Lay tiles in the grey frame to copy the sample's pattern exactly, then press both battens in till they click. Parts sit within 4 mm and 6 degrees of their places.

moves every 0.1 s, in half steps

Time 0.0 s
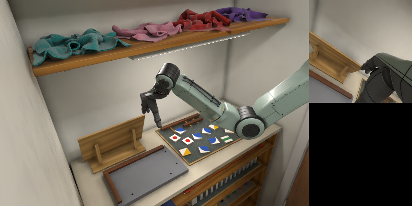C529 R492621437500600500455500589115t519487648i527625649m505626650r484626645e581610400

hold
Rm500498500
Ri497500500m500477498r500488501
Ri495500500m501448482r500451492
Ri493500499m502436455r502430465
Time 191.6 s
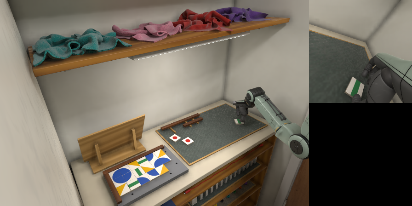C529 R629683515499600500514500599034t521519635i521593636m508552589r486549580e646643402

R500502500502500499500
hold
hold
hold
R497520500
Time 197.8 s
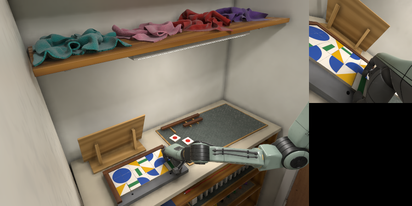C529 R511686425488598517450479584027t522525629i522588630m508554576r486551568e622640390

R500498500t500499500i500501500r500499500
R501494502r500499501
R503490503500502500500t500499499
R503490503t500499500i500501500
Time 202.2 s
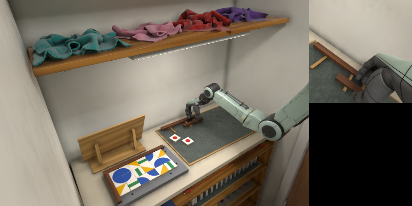C529 R554677516499600499452500588031t519531649i530580650m508582650r486549579e624634424

R502504506t500501500i500499500m500499500
R499500498i501500500
hold
R500504500i500501500
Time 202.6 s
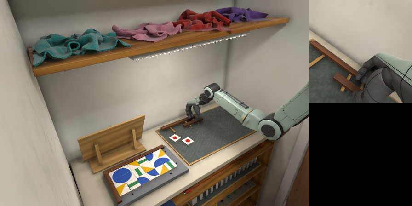C529 R555677517500600500452500588030t519532649i531580650m508581650r486549579e624634424

R500518500500502500500
R499530498
R499528498
R500518500
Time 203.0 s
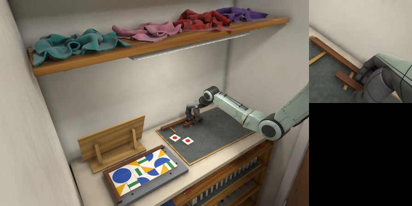C529 R555683517500600500452500588030t519532649i531581650m508581650r486549579e624634424

hold
hold
Rt500502500i500498500m500499500
Rt500505500i500495500m500496500
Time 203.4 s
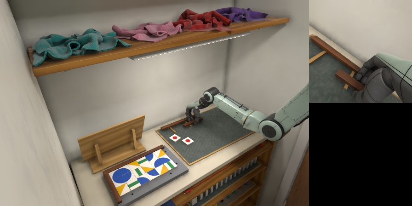C529 R555683517500600500452500588029t520532649i531580650m508580649r486549579e624634424

hold
Rt500504500i500495500m500496500
Rt500504500i500495500m500496500
Rt500504500i500495500m500496500
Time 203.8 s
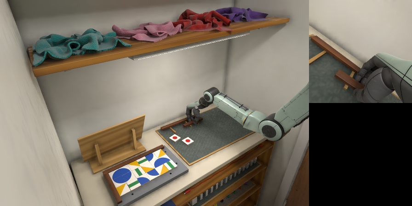C529 R555683517500600500452500588019t520537649i531575650m508576650r486549579e624634424

Rt500499500i500500499m500496500
Rt500506498i500497499m500499499
Rt501512496i499495498m500497498r500500497
Rt502517495i499492498m499495497
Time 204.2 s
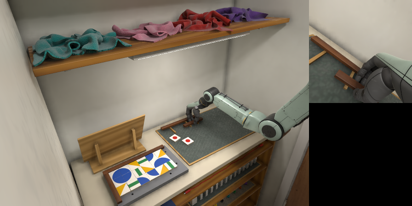C529 R555683517500600500452500588017t519538648i531574650m508575649r486549579e624634424

Rr500500496
R500496500t502514496m499494498r500500497
R500488500r500500497
R500478500m500494498r500500497
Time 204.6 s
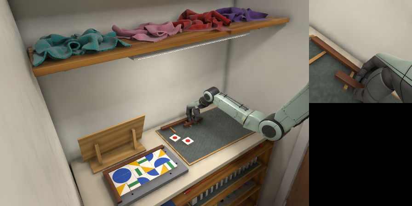C529 R555683517500600500452500588016t519539648i531574650m508575649r486549574e624634424

R499470498500498500500r500501497
R493462485500490500500
R483460467500480500500r500501497
R470472441500466500500
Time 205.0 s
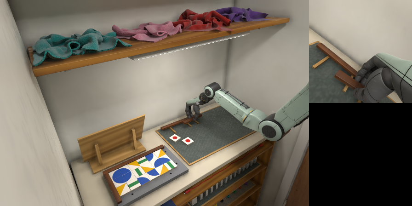C529 R553675514500600500446500584016t519539648i531573650m508575649r486550571e624634423

R459486422501454502500r500501497
R454496413501448502500
R454500410501446502500
R454502410500446503500
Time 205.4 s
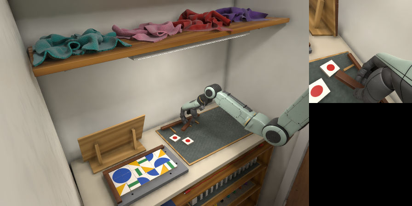C529 R543673495499600502418498558016t519539648i531573650m508575649r486551568e625637417

R456502412500446503500
R453500411500446503500
R453500411497446503500
R454500410497446503500
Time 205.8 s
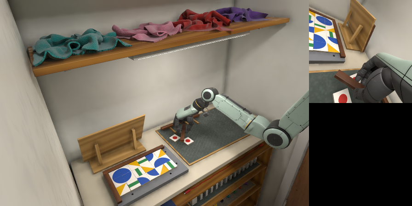C529 R532673476497600502402496520016t519539648i531573650m508575649r486551568e624637415

R456500412498446504500
R454502413497446503500
R453502411497446503500
R454506413498446501500
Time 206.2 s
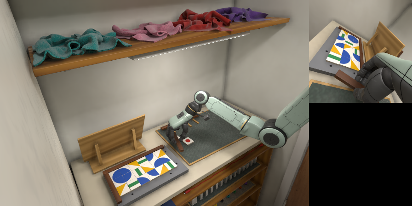C529 R522673456495600499402495479016t519539648i531573650m508575649r486551568e618635415

R457510419498450501500
R467518436497462503500
R479522457497476503500
R490516479498488501500
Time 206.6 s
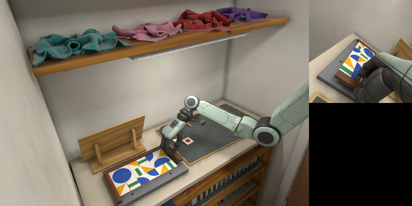C529 R514677442494600497413493451016t519539648i531573650m508575649r486551568e612633415

hold
hold
hold
R500502500497502500500
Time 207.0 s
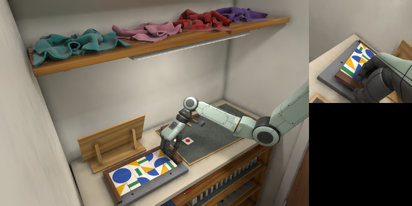C529 R513677442494600497414493450016t519539648i531573650m508575649r486551568e611633415

R500504500496502501500
R501504502497504503500
R501506502497504503500
R498508501
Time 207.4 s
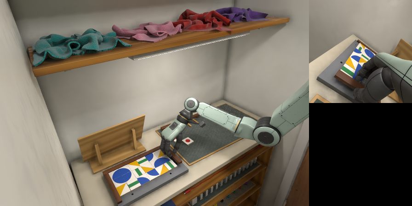C529 R513678442493600494413491452016t519539648i531573650m508575649r486551568e612633415

R498508501
R498504501
hold
hold
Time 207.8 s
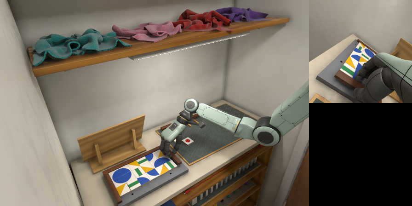C529 R513680442492600494413490452016t519539648i531573650m508575649r486551568e612633415

hold
R500500500
R500502500501502502500
R501506502
R500506500
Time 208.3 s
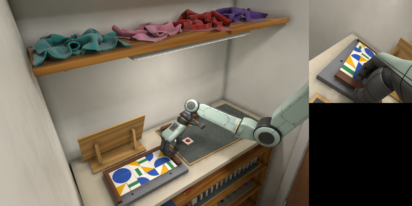C529 R513680442492600495412490453016t519539648i531573650m508575649r486551568e613633415

R497504500
hold
R496502498
R495502497
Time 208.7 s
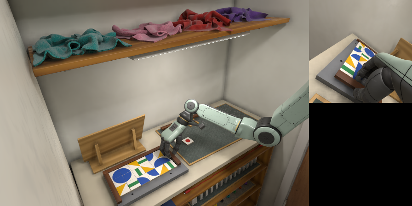C529 R513681442492600495412490453016t520539648i531573650m508574649r486551568e612633415

R497502500
R501500502
R503500500
hold
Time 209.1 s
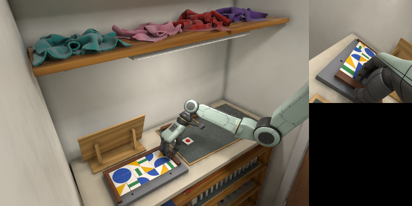C529 R513681442492600495412490453016t520539648i531573650m508575649r486551568e612633415

hold
Rt502510497i499494498m500495498r500501500
R500500500t501503499i500498499m500498499
Rt500499500i500501500m500501500r500499500
Rr500499500
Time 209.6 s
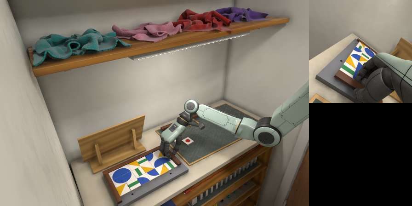C529 R513681442492600495412490453018t520537648i531574650m508575649r486551568e612633415

Ri500501500m500501500
Rt500499500i500501500m500501500
Rt500497500i500503500m500503500
Rt500495500i500506500m500505500r500499503
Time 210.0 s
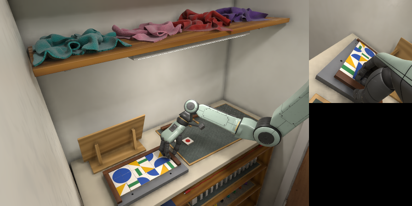C529 R513681442492600495412490453022t519536648i531576650m508577650r486550568e612633415

Ri500505500m500504500r500499506
Rm500502500r500498508
Rr500499507
Rr500499506
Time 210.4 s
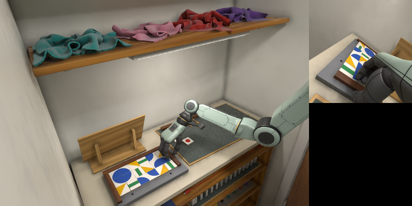C529 R513681442492600495412490453030t519532648i531581650m508581650r487548576e612633415

R500498500
R500496500r500500502
R500494500
R500488500
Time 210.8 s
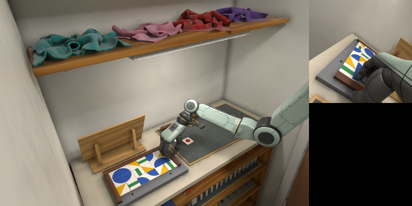C529 R513680442492600495412490453030t519532648i531581650m508581650r487548579e612633415

R501482502500500497500
R508484506503498495500
R515492508506496492500
R518500511507496489500
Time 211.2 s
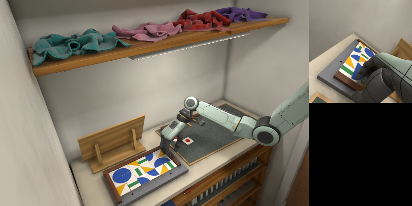C529 R515677443495600497413494452030t519532648i531581650m508581650r487548580e612633415

R518502511505496490500
R512502508503496495500
R504500502
hold
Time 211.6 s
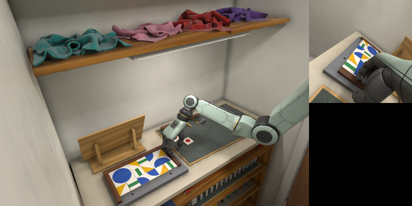C529 R517678445500600499414499449030t519532648i531581650m508581650r487548580e611632416

hold
R500506500
R500512500502500499500
R500516500
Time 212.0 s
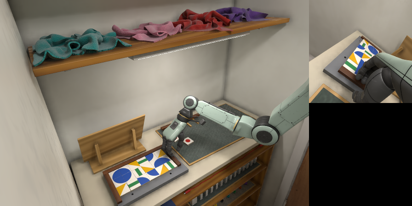C529 R517679444500600500414500449030t519532648i531581650m508581650r487548580e611632416

R497518500
R498522501i499500500
R501528502m500501501
R501528502i499502501
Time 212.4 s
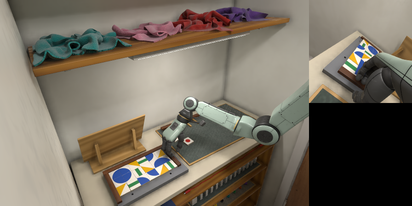C529 R517680444499600499414498449028t519532648i531578649m508579649r487548580e611632416

Rm500502501
Ri499504502m500503502
Rm500504502
R503524503i500505502
R503514503i500506502m501505502
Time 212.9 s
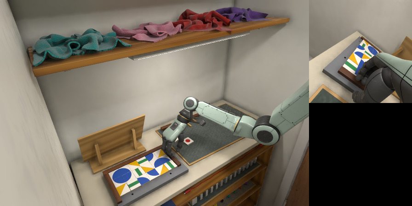C529 R517680444499600499414498449028t519532648i531579649m508579649r487548580e611632416

R503500503m501505502
R501486502i500505502
R501474504502504499500
R507472526502516499500i500498499m500499499
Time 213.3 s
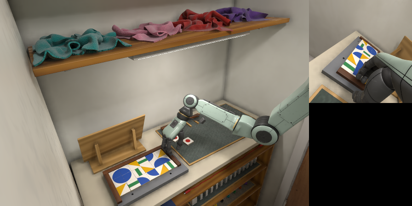C529 R517676446500600500412500452033t519532648i531584652m509584651r487548580e611632416

R513480552502532499500m500498499
R518488577500546500500i500497499m500498499
R521496592500554500500
R521498598501558502500m500499500
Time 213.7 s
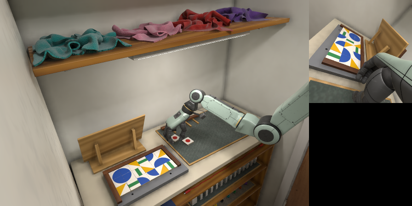C529 R522674463500600499401500486030t519532648i531581650m509582650r487548580e615633418

R521498598501558502500
R521500598502558499500
R521500598502558499500
R521500598503560500500
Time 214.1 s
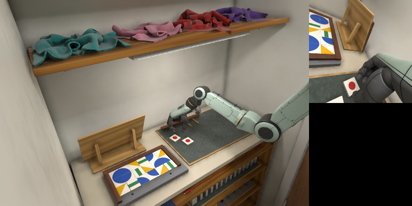C529 R527674485500600499405501531030t519532648i531581650m508581650r487548580e617633421

R521500598503560500500
R521500598503558500500
R520500597503558500500
R521502598503558500500
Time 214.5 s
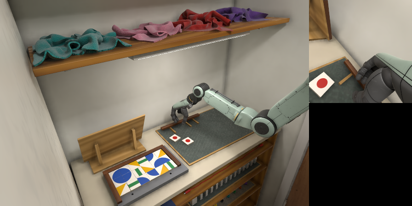C529 R532674506500600499428500569030t519532648i531581650m508581650r487548580e615631426

R520508594502556499500
R514514575502544499500
R510520549503530500500
R505514525504516499500
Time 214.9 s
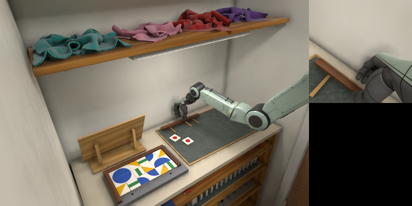C529 R536677521500600499452501587030t519532648i531581650m508581650r487548580e612626432

hold
R499500498
hold
hold
hold
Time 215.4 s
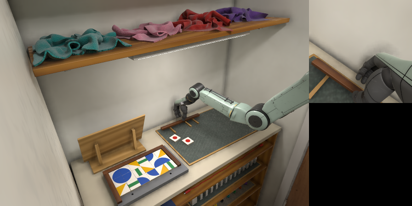C529 R536677521500600501452500588030t519532648i531581650m508581650r487548580e611626432

R500518500498500501500
R500534500
R501530502
R500518500
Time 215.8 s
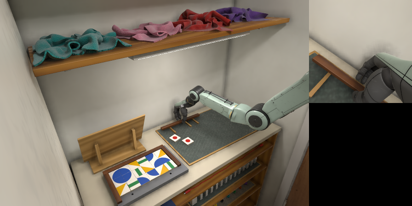C529 R536683521500600500452500588030t519532648i531581650m508581650r487548580e611626432

R500508500
hold
hold
Ri500497500m500498500
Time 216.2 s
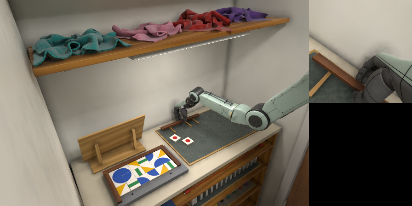C529 R536684521500600500452500588030t519532648i531581650m508581650r487548580e611626432

Rt500504501i500494500m500494500
Ri500494500
Rt500505500i500494500m500494500
Rt500506500i500494500m500494500
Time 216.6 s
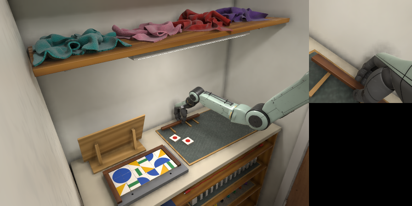C529 R536684521500600500452500588019t519536649i531574651m509574650r487548580e611626432

Rt500506500i500493500m500494500
Rt500504499i500497499m500498499
Rt501510497i499496498m499497498r500501498
Rt502516495i498494497m499494497r500500496
